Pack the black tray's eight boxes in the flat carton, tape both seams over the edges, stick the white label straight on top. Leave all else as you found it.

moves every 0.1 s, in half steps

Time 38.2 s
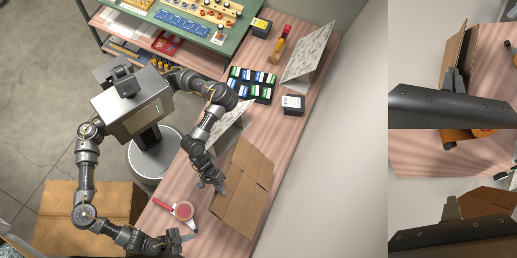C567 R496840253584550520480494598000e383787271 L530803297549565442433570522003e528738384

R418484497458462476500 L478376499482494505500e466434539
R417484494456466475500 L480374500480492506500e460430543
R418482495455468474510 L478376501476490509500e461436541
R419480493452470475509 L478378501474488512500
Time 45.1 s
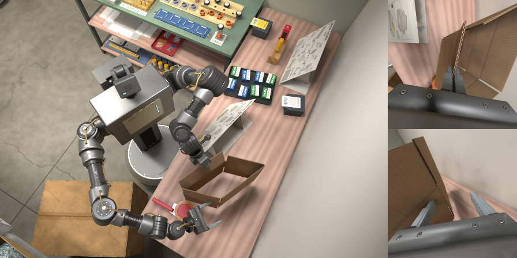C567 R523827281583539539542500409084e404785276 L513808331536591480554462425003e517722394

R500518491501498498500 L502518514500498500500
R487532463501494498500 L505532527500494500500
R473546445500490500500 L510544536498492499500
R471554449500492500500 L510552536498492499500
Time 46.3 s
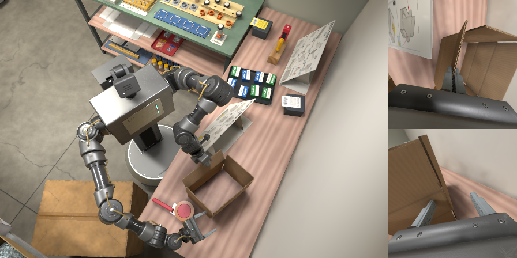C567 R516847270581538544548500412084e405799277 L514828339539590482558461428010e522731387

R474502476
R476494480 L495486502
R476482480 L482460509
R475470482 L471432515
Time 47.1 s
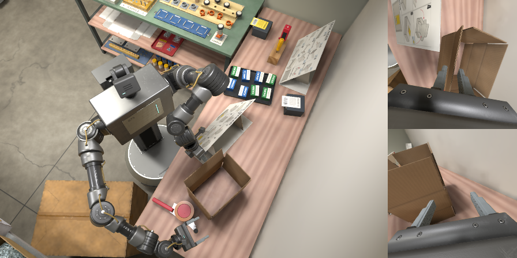C567 R507841263581538544548500412084e398795274 L508813342538591482558461428026e517721395

hold
hold
R488496512530516516500 L528486493488504516500e555504548
R474492523562534533462 L554474484477508531500e610518594
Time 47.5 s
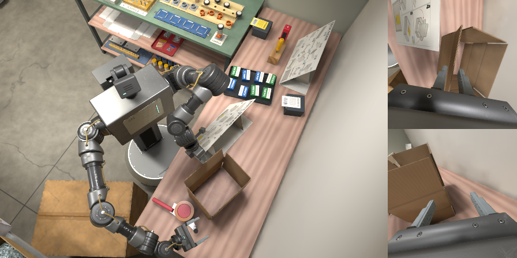C567 R507841263581538544547501412084e397795274 L508813341538591482558462428026e519721397

R471492528583542544500 L582470486468510540500e642540625
R481492531587542545460 L594480493470512536500e635558621
R485494526589538546460 L596490499473512534500e619568618
R483492521588538548460 L593494500475512530487
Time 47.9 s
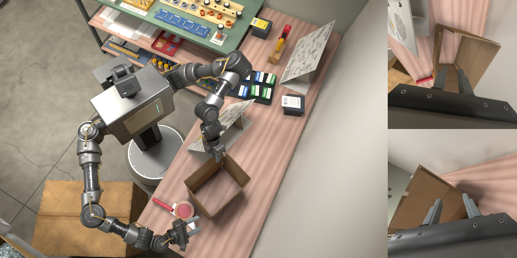C567 R503840268582538542516556419049e388797272 L523808339514592464562463431026e545731419

R485490522588538548460 L592502501476510528500
R489488524588538553472 L595506505476510526474
R493484528588538553500 L594516507476512528500
R494484526585536553500e495502502 L591522508475514530500
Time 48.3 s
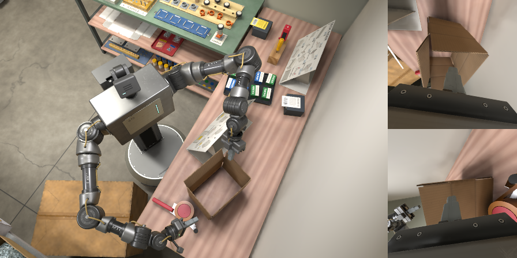C567 R500838272581538544477590464000e385800272 L541809339494586450564465431000e560746437

R494482526585538553500 L584532504473514534500
R494480526583538554500 L575540500472516536500
R496476527582540556500 L560552495470518539500
R497476525581540558500 L545562490470520541500
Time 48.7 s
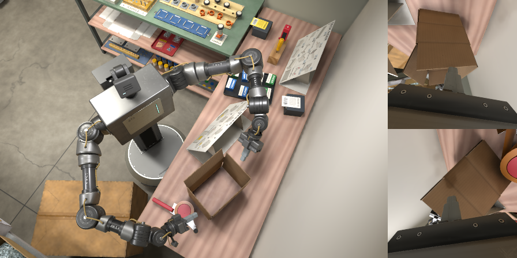C567 R499834277579541546445580523000e385801272 L556815340470573438565468431000e568765447

R499474526583540559500 L520570481470520545500
R499476526577538556500 L502570477471520542500
R500484518551524537500 L494548484480512528500
R498492508 L494522493490506513500
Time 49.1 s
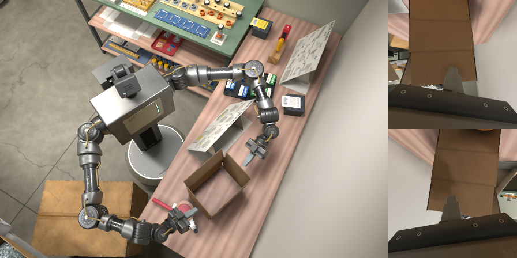C567 R500830283575545549436530571000e387802272 L560829336443547433563473427000e571782444

R497498501505502504500
hold
hold
R502500501
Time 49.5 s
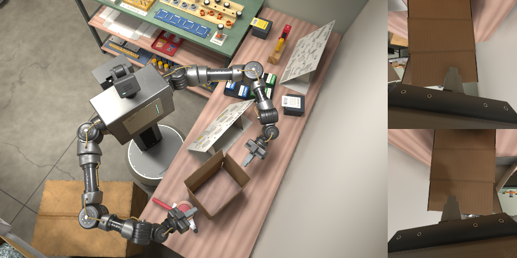C567 R499829283575545549436527572000e388801272 L559829336442545432563473428000e571783444

R513500510496502505500 L491500491506498496500e498482490
R528500529490506513500 L474500475513496486500
R546502544483508523500 L456502457521494479500
R554506545479510530500e576440516 L451506450527490475500
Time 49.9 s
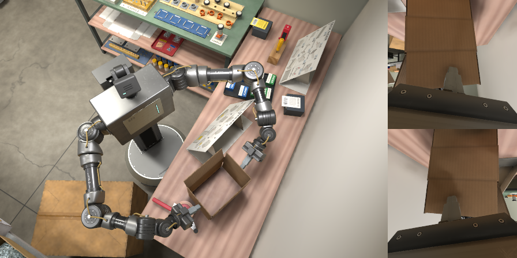C567 R504829287572553544437526573000e393798273 L555829332447554435563473427000e570778440

R557512543478510534500 L453512449532490475500
R560518542478510534500 L452518447532490475500
R556532542477510535500 L453532449532490473500
R546542537477510535500 L454542456532490473500
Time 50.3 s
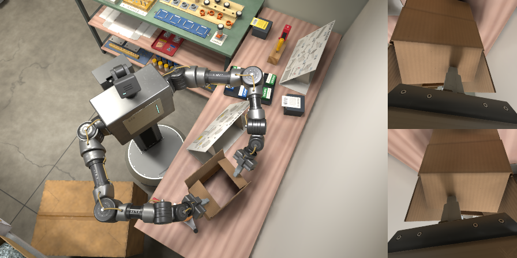C567 R514833294561573531436522574000e410787279 L547833323462574444564478427000e567769425

R533558533475510539500 L464556470536490471500e458460392
R518572522474510541500 L478570485539490470500e453464394
R500582509471510544500 L495580502542490467500e447470396
R482584496469510547500e584480571 L507584519543490465500
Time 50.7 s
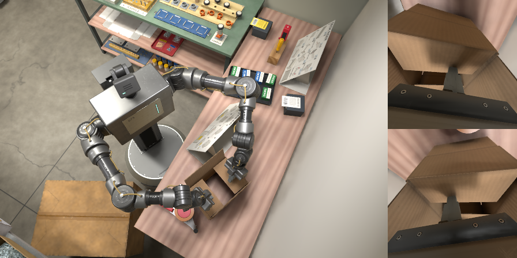C567 R518844298540591513435518574000e429780290 L542844320482591463565482426000e558762406

R466576484469508547500e576472573 L520576532543492465500e452496413
R454566472470508545500e568470572 L534566545543492465500e460512426
R454546465476508537500e550476559 L538548542535494472500
R467526471484506524500e531488537 L528528529522496482500
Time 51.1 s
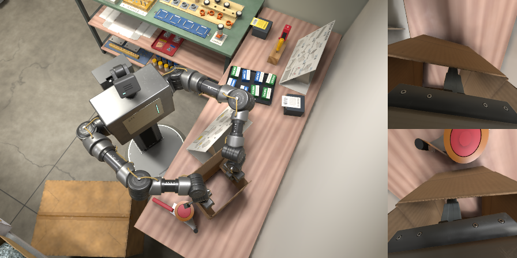C567 R511856294513599495435513575000e442775303 L547856326504599487565488425000e550762392

R485498484492502512500e516484523 L514500513511498492500
R500468500 L500472500
R511434514 L487440490
R518410524501496498500e506436534 L482416483
